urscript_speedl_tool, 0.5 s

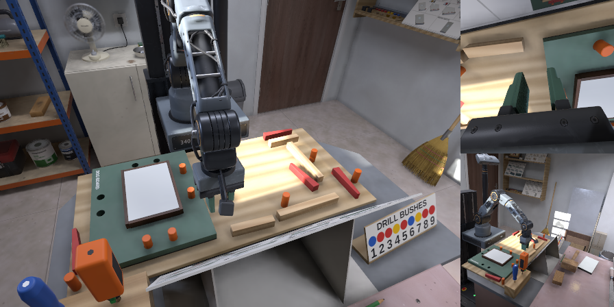R -19 458 394, 0 100 -1, -94 0 -35, 30. Base. Camera 1420, 1 63 78, 100 -1 0

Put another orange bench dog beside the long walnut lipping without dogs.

speedl(in_tool([-0.008, -0.260, 0.009, 0.00, 0.00, 0.00]), a=5)
rq_move(174)
set_base([0.000, 0.000, 0.000])
